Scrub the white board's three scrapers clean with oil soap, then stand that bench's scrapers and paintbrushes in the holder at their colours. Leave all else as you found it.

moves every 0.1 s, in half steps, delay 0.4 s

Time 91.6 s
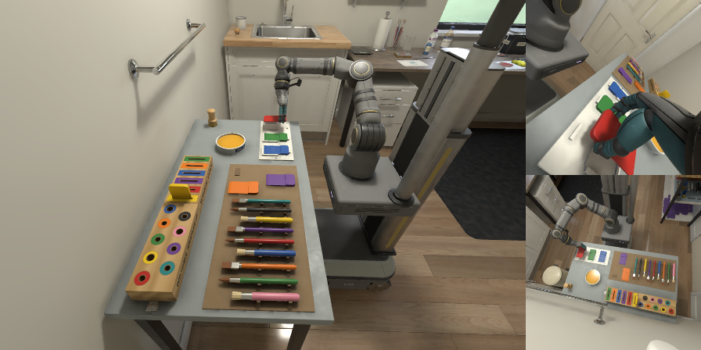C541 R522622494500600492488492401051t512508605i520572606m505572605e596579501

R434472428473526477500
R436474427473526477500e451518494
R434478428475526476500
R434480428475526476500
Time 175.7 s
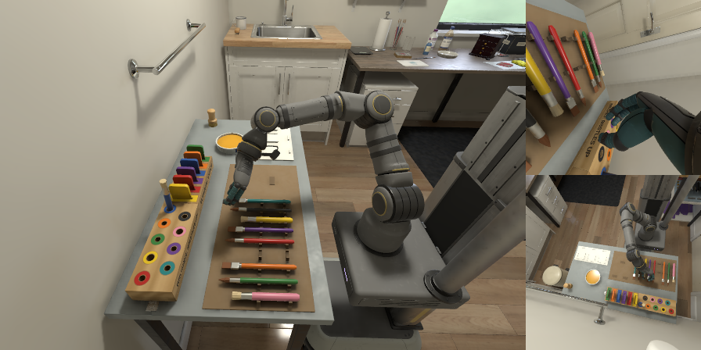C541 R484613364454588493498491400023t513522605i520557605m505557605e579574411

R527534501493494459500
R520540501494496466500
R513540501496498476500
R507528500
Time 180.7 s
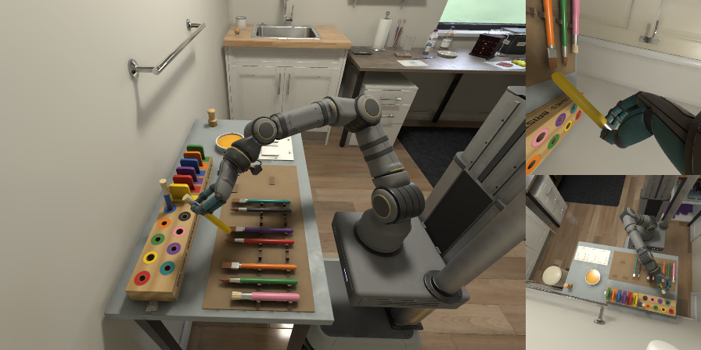C541 R465596340415550486511492401011t513528604i520551605m505550605e568577409

R433492467502502544500
R435496473501502538500
R439500480500502529500
R455508489500500519500
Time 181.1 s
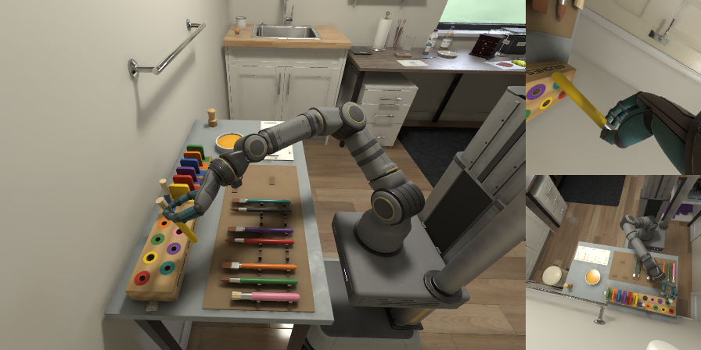C541 R453592333404524487513497401011t513528604i520551605m505550605e558584408

R475518495
R494522499
R501522502
R501516502
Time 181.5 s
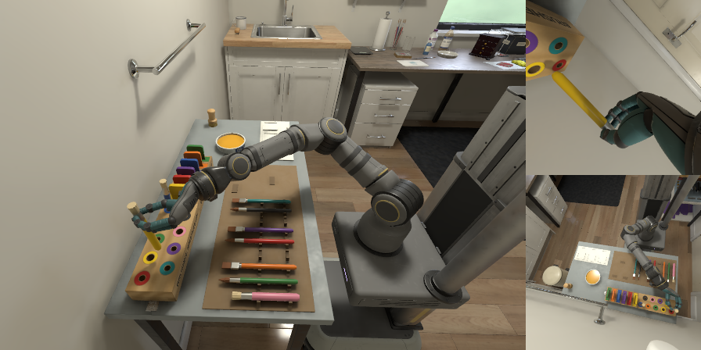C541 R442591329401504488512500401010t513528604i520551605m505550605e549593405

hold
hold
hold
hold
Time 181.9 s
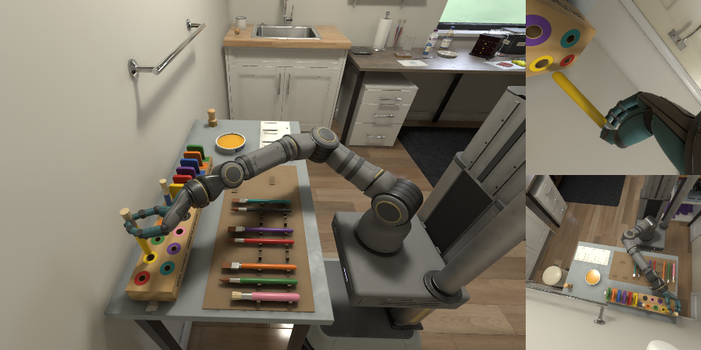C541 R439595328401500488512501401010t513528604i520551605m505550605e546599405

hold
hold
R499498503
hold
Rt502513496i498493498
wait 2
R498506501498500501500
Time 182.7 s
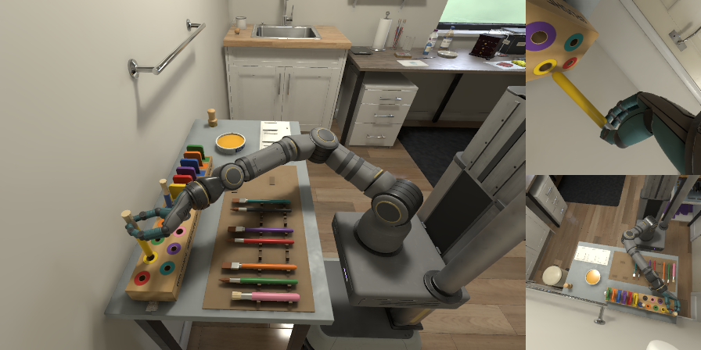C541 R439596328401500488512501401010t513528604i520551605m505550605e546599405

R499514503498500504500
R498522501498500504500
R499526503
R500518500
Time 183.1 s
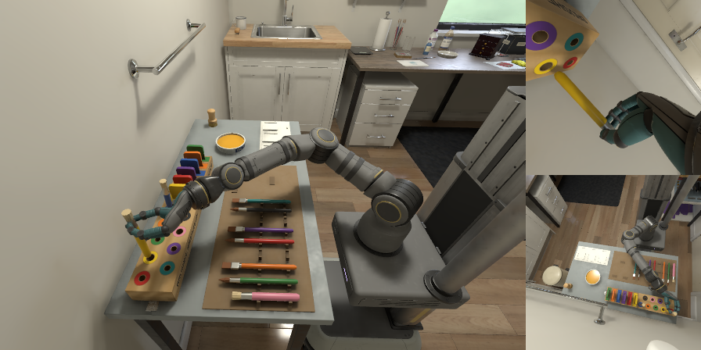C541 R439596328401500488512501401011t514527604i519551605m505550605e546600405

hold
hold
hold
R498492501
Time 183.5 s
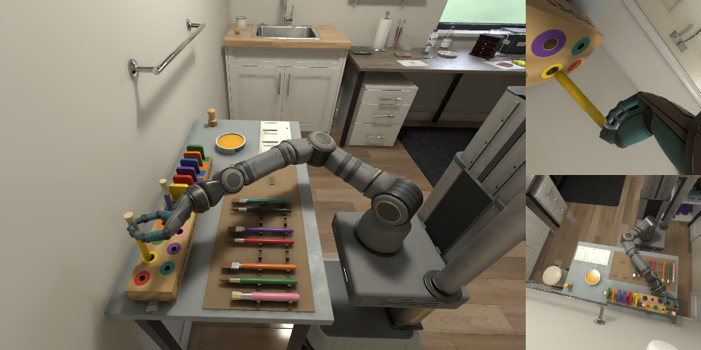C541 R438600328401498488512500401011t514527604i519551605m505550605e545604406

R498484501
R498482501
R500490500
hold
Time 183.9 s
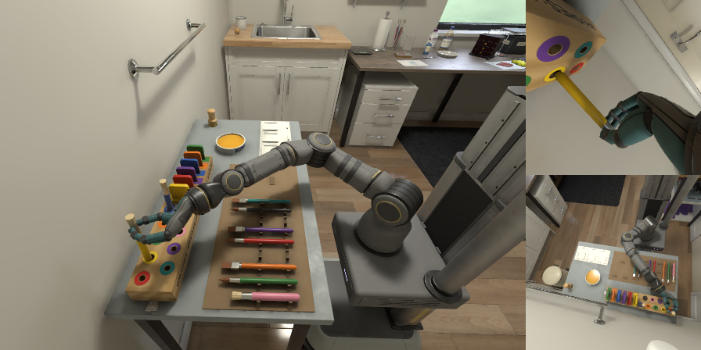C541 R439600328401498488512500401011t513527604i519551605m505550605e545604406

hold
R500500500506500498500t500513495m499494498
R501500502511500498500
R503502501
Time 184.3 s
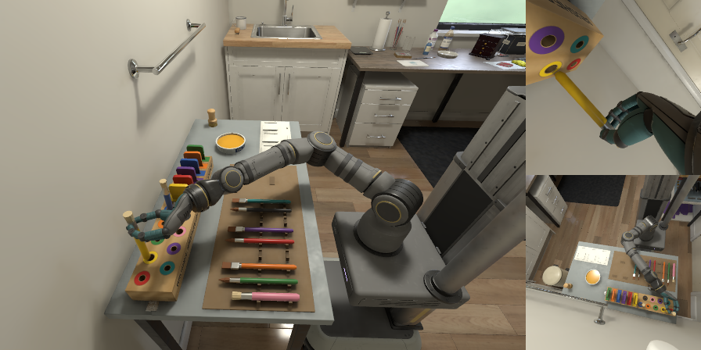C541 R438598328401498488512500401011t514527604i519551605m505550605e545603406

R501506502504500500500
R500514500502500499500
R500518500
R500514500
hold
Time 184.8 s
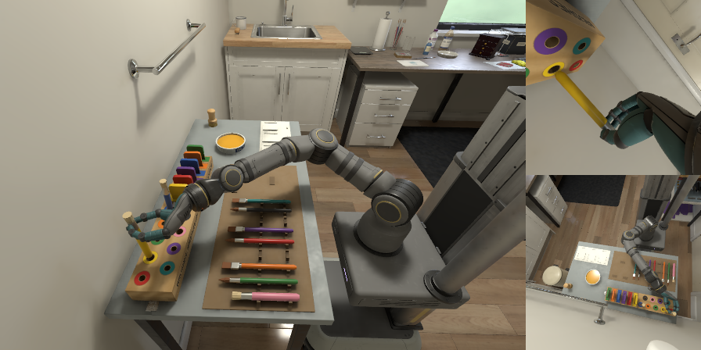C541 R438598328401499487512504401011t513527604i519551605m505550605e546600405

hold
hold
R500516500
R501534502
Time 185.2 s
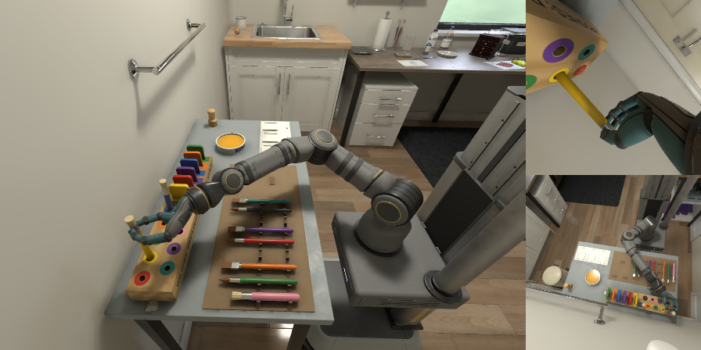C541 R438601328401500487513505401011t513527604i519551605m505550605e545601406

R501548502
R501546502
R500532500t500513496i500493497
R500514500
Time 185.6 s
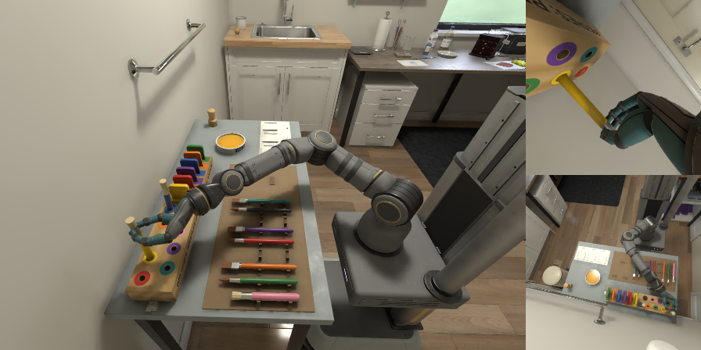C541 R438603328401500487513505401011t513527604i519551605m505550605e545602406

hold
hold
Rt500507498i499497499m500497499
R503498501t500501500i499500500m500500501
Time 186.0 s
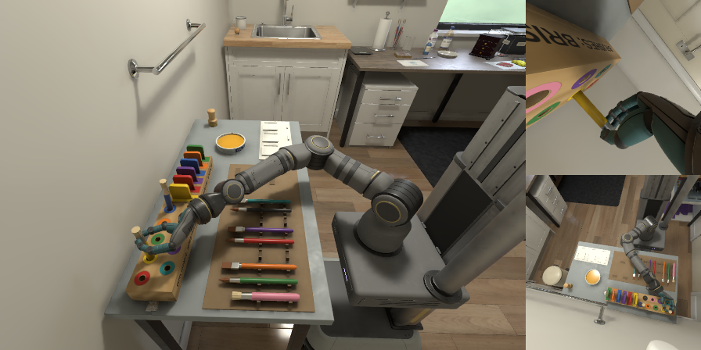C541 R439610329401499487512505401011t513527604i520551605m505550605e545608407

R508498502t500499500i500501500m500501500
R516496502499500498500t500499500i500502500m500502500
R528494503500500496500t500498500i500502500m500502499
R543492503499500491500t500497500i500503500m500503500
R552492502499498479500i500503500m500505500
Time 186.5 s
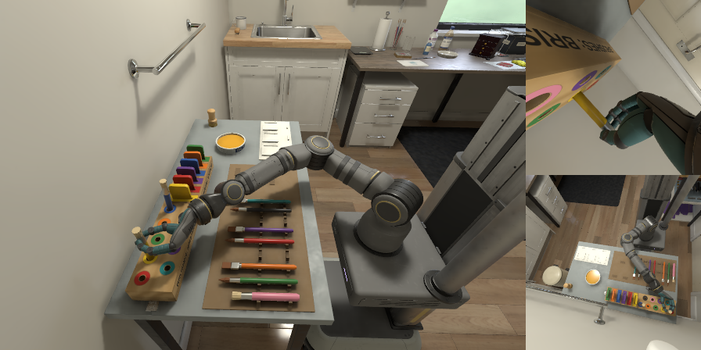C541 R439610328401500487512505401013t513526605i520552605m505551606e545607407

R552492502498498471500i500503500
R534496502498500475500
R516498502t500499500m501501500
hold
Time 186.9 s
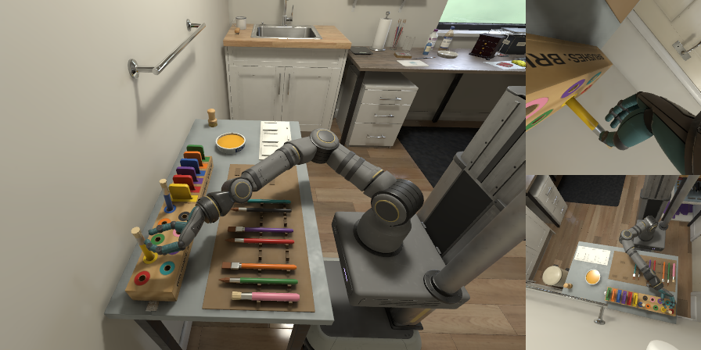C541 R445609329401503488513504401018t513524604i520554605m505553605e548603409

hold
hold
Ri500501501
Rt500495501i500507502m499496497
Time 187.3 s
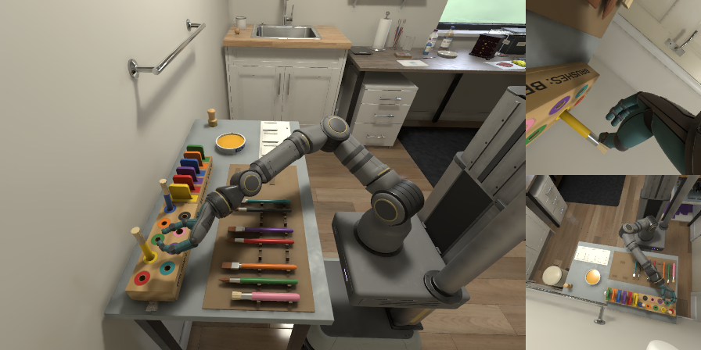C541 R451609329402516487513501401022t513522604i520557605m505557606e553592410

Rt500484502i498518502m499485485
Rt500475501i496524500m499481471
Rt500474498i496523497m500485463
Rt500481497i495516497m500496475
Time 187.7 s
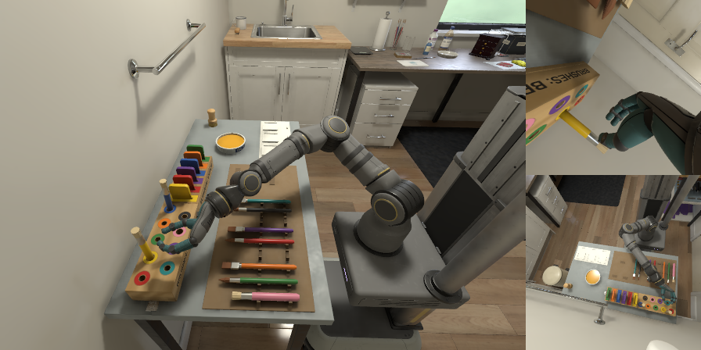C541 R451609329402516487513501401023t513522604i520558606m506556605e554592410

Rm501499488
Rm501500495
hold
R503500501t500502500i499494501
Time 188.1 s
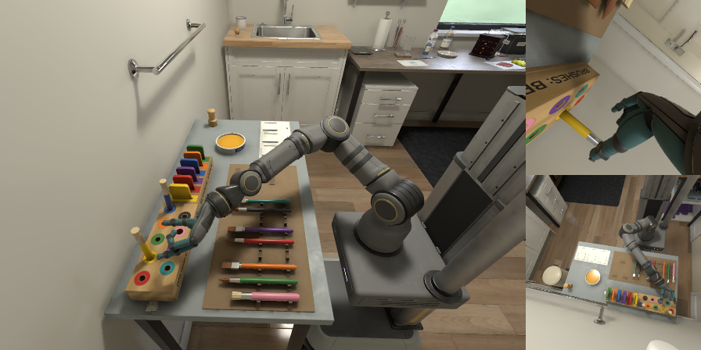C541 R451609329402516487513501401055t513494605i515585605m505536568e554592410

R517498501499498487500t500507501i499488496m500500499
R534498502498498471500t500510498i499484489
R548498500497498462500t500513492i500487487
R550500501497500459500t500513487i501490491
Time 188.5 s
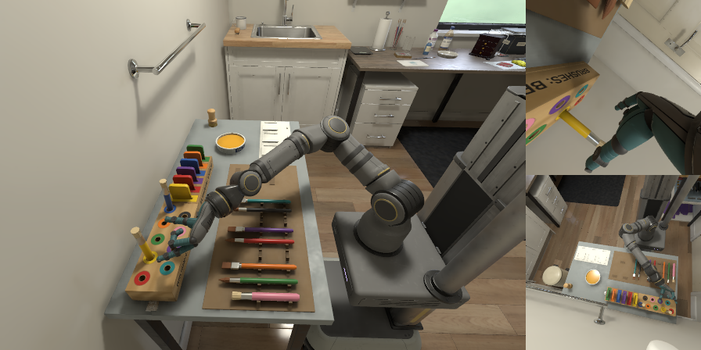C541 R451609329402516487513501401059t512490603i513588604m505537563e554592410

R550500501496500457500t500510488i501490496
R550502501496500457500t500511493i501490499
R549504499496498457500t501510497i501495500e528460484
R548504497496498457500t502511499i501495500e524466482
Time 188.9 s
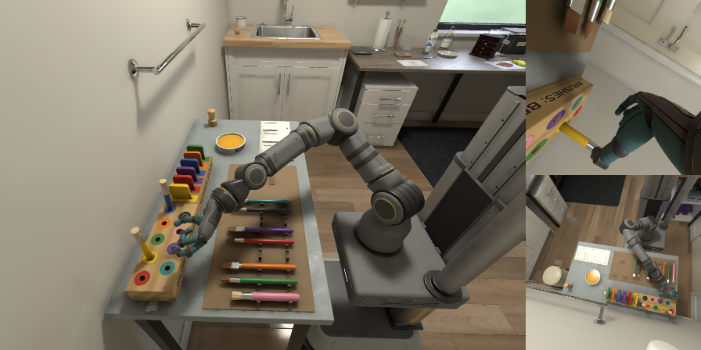C541 R458610329408536486514496401035t513505598i513569592m505537563e559583409

R547506498496498457500t501503500i500499500e521472484
R547508498496498457500t500499500i500497499m500500499e516478487
R547510498496498457500i500498500m500500499e511482488
R545512499496498457500t500503500m499500500
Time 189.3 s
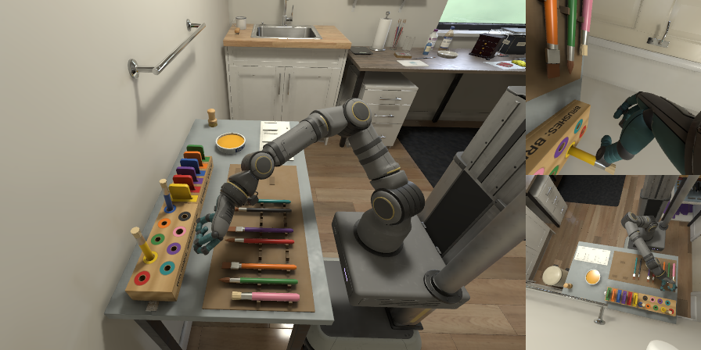C541 R467611329419556485513491401020t513516591i514560591m505537563e564577407

R545514499496498457500m500500501
R542516499496500457500t501504500
R542518499497500459500t500501499i500497499m501500500
R541522497497498459500i500499500
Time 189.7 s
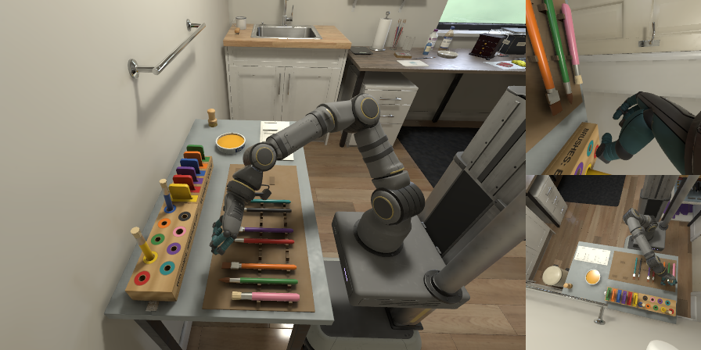C541 R477613329437576482510485402017t514517591i514557591m505537562e567572404

R541524497494498458500t500500499i500499500
R537528498494498458500t500504499i500497499m500500498
R535532499496498457500t500500501i500501500m499500500
R528536499497498459500t500501501
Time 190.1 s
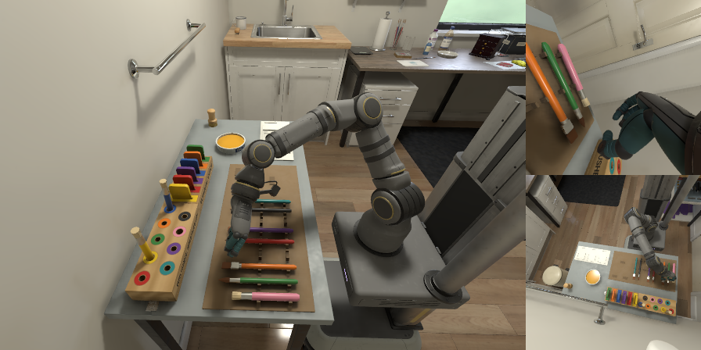C541 R487617328463591480506480402012t514521590i515555591m506536562e567571402

R522540498497500466500
R514542500498500475500
R507530500
R503514501
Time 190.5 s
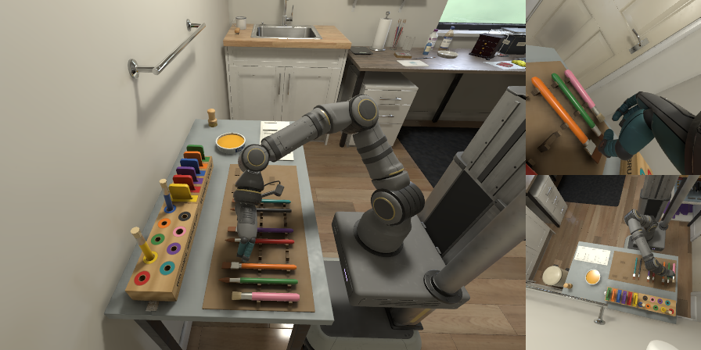C541 R494624328489597477501477403011t514522590i515555591m505536562e564573402

hold
hold
hold
R500520500
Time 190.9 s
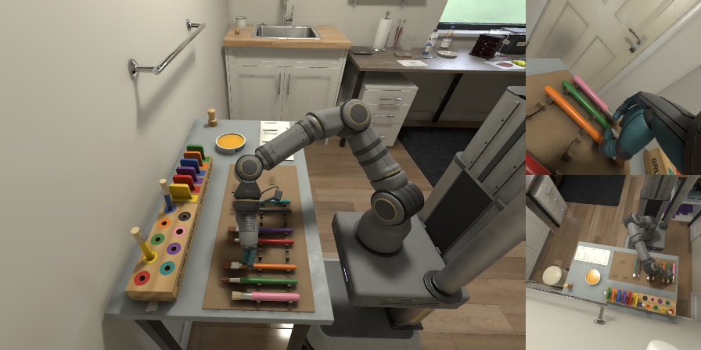C541 R496629327500597476498476403011t514523591i515556591m505536562e561575402

R500540500
R500548500
R500540500
R498524501
hold
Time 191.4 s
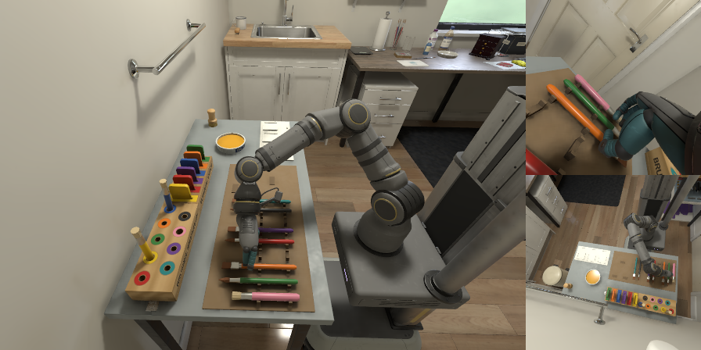C541 R497633327499597476498476403011t514523591i515556591m505536562e560576402

hold
R500500500
hold
Rt501503500i500498501
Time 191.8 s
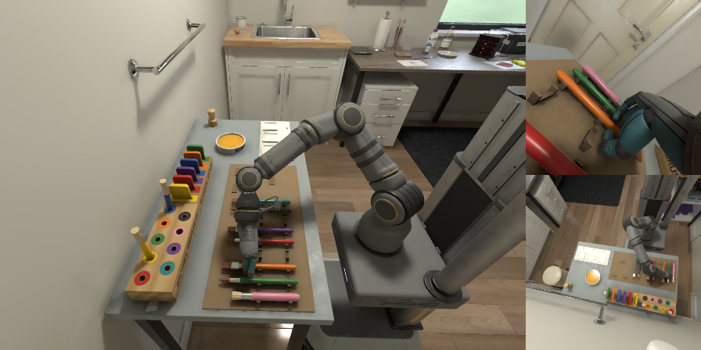C541 R496638327500597476498476403011t514523591i515556591m505536562e559578403

Rt500505500i500496501
Ri500495500
Rt500503500i501494500
Ri501494500
Ri501495500
Rt500497499i500499499
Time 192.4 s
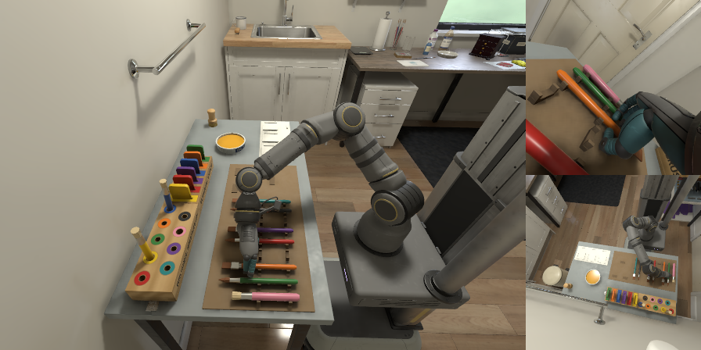C541 R496638327499597476498476403006t514527591i515553592m505536562e559578403

Rt500500499i500498498m500500499
Rt501504498i501495497m500500497
Rt501506497i501494496
R501496502m500500497
